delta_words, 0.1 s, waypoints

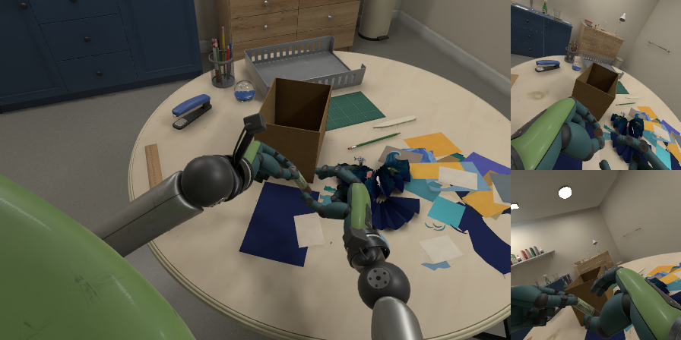R 105 510 470, -67 29 69, 59 -37 72, 39, tips 15 20 124, 23 73 125, 6 74 125, -10 41 66, -22 39 60. L 60 491 494, 80 58 16, 29 -13 -95, 3, tips 14 -34 124, 16 -61 125, 6 -45 63, -10 -43 56, -22 -41 51. Camera 677, -1 70 71, 100 1 0

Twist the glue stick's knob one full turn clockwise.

R left 21 down 10 away 21 tipaway 0 close 16t501508499i500496499m500495499r500500500l500500500 L right 0 close 3t504475490i504525489m500500500r500500500l501501501
